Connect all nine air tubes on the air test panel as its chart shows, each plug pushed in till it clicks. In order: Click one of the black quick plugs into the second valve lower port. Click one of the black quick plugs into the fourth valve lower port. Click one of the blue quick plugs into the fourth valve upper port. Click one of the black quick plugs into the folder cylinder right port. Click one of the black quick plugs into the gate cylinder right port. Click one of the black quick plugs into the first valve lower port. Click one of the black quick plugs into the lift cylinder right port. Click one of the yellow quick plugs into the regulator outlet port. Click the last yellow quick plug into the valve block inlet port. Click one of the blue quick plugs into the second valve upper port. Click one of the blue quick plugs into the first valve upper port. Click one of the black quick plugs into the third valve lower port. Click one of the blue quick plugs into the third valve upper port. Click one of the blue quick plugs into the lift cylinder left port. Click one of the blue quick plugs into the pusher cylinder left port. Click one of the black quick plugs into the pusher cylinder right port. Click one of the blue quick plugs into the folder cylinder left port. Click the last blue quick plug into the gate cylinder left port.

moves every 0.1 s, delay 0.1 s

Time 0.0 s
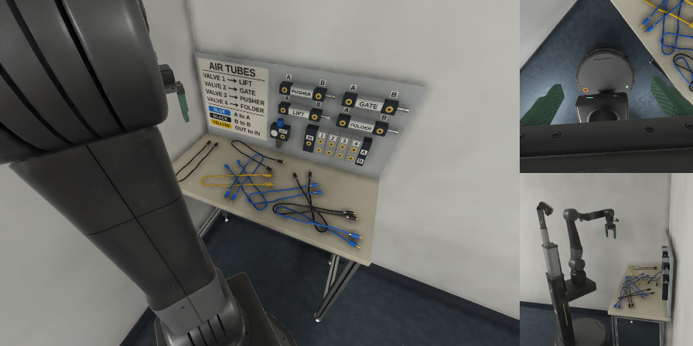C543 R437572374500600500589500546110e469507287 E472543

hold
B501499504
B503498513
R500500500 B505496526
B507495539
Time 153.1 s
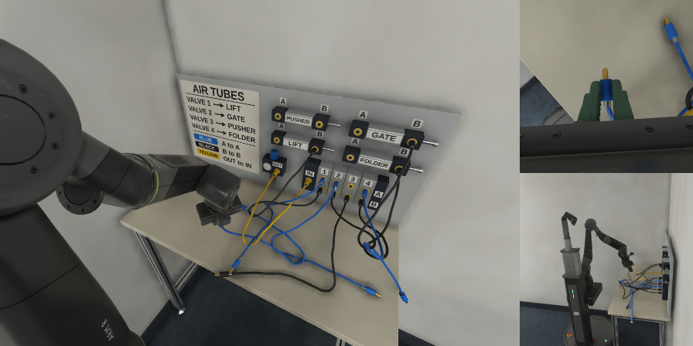C537 R466629366482591537589499545014e450512285 E437537

R525468465499506500500
R531466471499507500500
R536465478500508500500
R539464483500508500500
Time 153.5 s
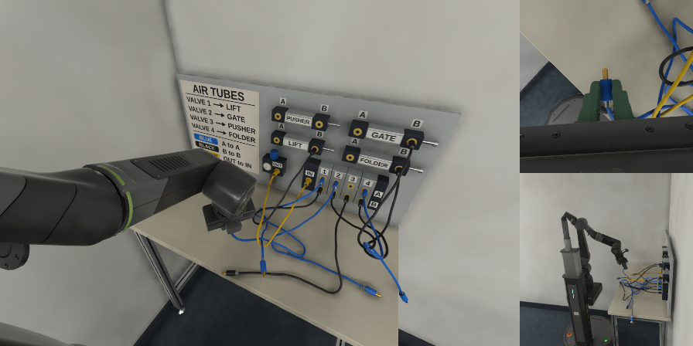C537 R477615352484591539593500537014e447509265 E437537

R541464486500508500500
R542465487500508500500
R543467488500508499500
R545470489500509499500
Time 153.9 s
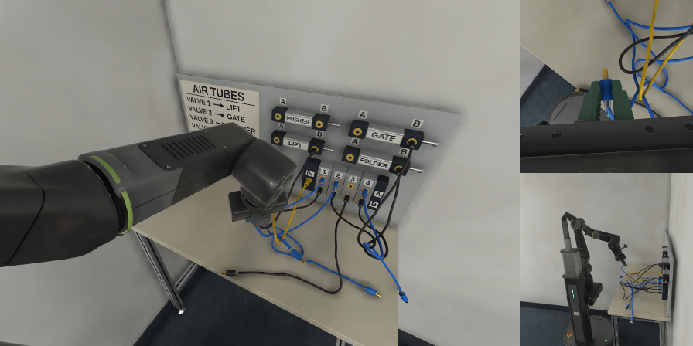C537 R495600346488590542597500526014e445508258 E437537

R548475491500510500500
R551481494500511500500
R554489498501512499500
R555496500501513499500
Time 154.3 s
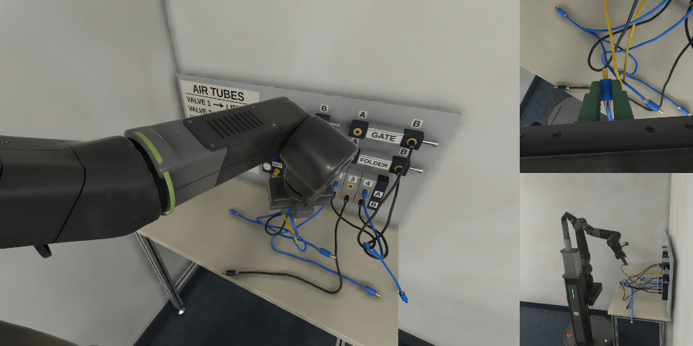C537 R516590343495590543599501511014e448509262 E437537

R554503504501513499500
R552509509501514499500
R549515517501515499500
R544520524501516499500
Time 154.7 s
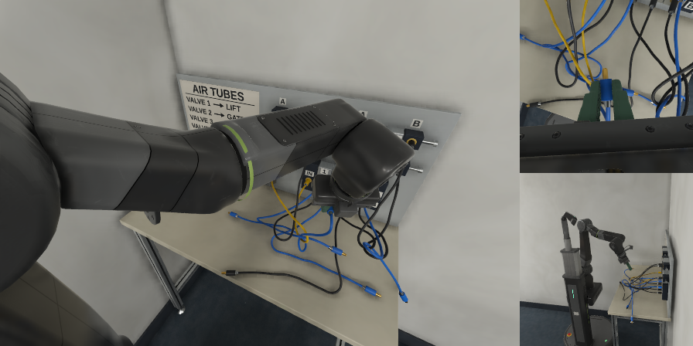C537 R539593345504589545600500491014e459510272 E437537

R535525532501516499500
R527528537502516499500
R522529540502515499500
R519528541501514499500
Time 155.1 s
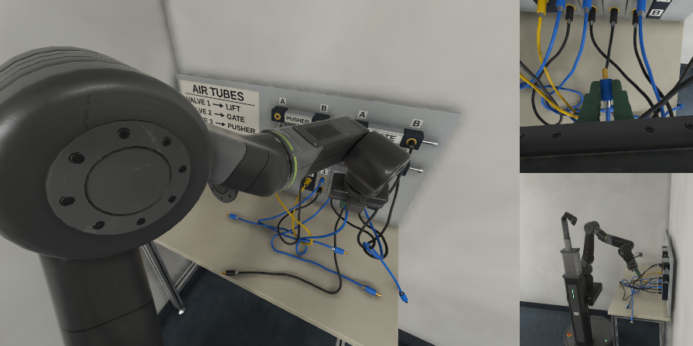C537 R555604359515589544595501468014e472515284 E437537

R517525541501510498500
R516521539501506498500
R513515531501503499500
R509510523
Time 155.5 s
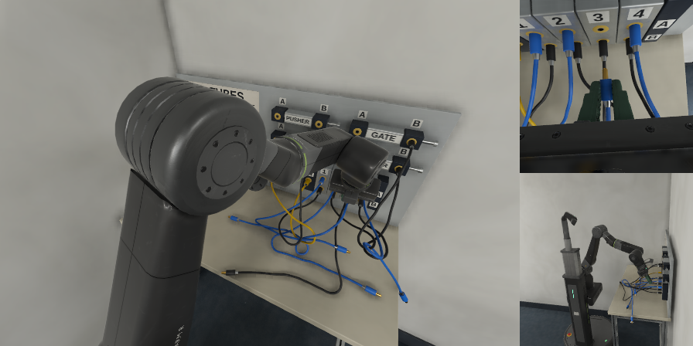C537 R563614376521588542589500455014e481523298 E437537

R504504512
R500501504
hold
hold
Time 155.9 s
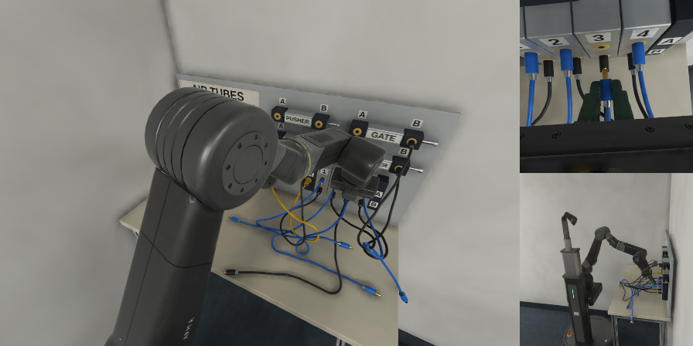C537 R565616380522588543589500455014e485526303 E437537

hold
hold
R498499501
hold
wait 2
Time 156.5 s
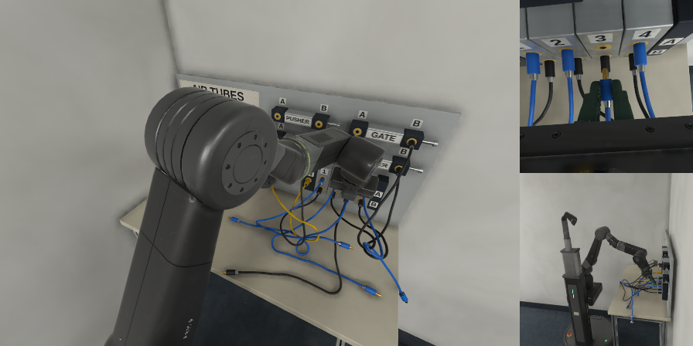C537 R565616380522588543589500455014e485526303 E437537

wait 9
R502499507
R505500514501500500500
R505500514
R504499510
R503498509
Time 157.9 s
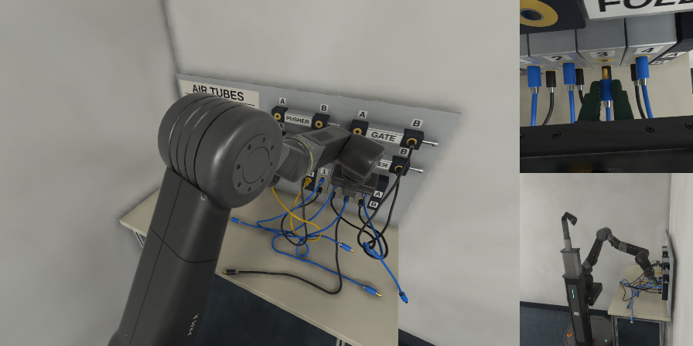C537 R567617385521588543589500455014e486529306 E437537

R504499510
R505499511
R506499514
R504499511
